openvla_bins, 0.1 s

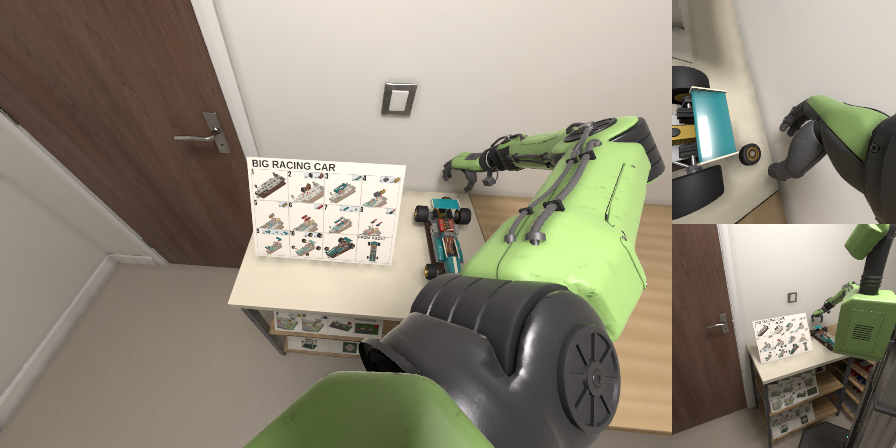R 401 -138 821, 20 46 87, -63 -62 47, 56, tips 15 11 124, 23 83 126, 6 83 125, -10 40 67. Base. Head -38 52. Camera 677, 0 -61 -79

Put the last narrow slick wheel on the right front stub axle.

128 135 136 128 128 128 151 128 128 128 128 128 128 128 128 128 128 128 128 128 128 128 128 128
